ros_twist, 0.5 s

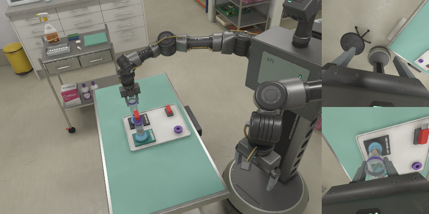R 557 -620 167, 0 0 -100, -93 36 0, 47. L 590 228 437, 0 0 -100, 0 -100 0, 110. Base. Camera 1049 476 1154, -40 -64 -66, -80 59 -9

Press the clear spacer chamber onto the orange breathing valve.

right_twist: {linear: {x: -0.001, y: 0.001, z: -0.060}, angular: {x: 0.00, y: 0.00, z: 0.00}}
right_gripper: {position: 0.040}
left_twist: {linear: {x: 0.000, y: 0.000, z: 0.000}, angular: {x: 0.00, y: 0.00, z: 0.00}}
left_gripper: {position: 0.110}
cmd_vel: {linear: {x: 0.000, y: 0.000}, angular: {z: 0.000}}
